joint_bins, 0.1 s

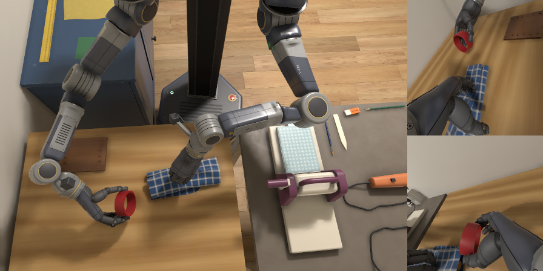R joints 36 65 -49 41 95 -76 9, 640 -205 83, -28 81 -52, 95 14 -29, 68, tips 15 6 125, 21 90 125, 4 88 125, -13 83 122, -28 85 109. L joints 18 77 -86 86 65 -69 40, 490 -40 47, -22 1 -98, -83 53 19, 84, tips 15 3 124, 21 -97 125, 5 -95 125, -13 -97 122, -28 -97 106. Torso joints 449. Base. Camera 714 11 939, -35 1 -94, -8 100 4

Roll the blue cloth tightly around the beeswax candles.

128 128 128 128 128 128 128 142 128 127 128 128 129 128 128 128 128 128 128 128 128 128 128 127 128 127 136 124 126 137 227 128 128 128 128 128 128 128 128 128 128 128 128 128 128 128 128 128 128 128
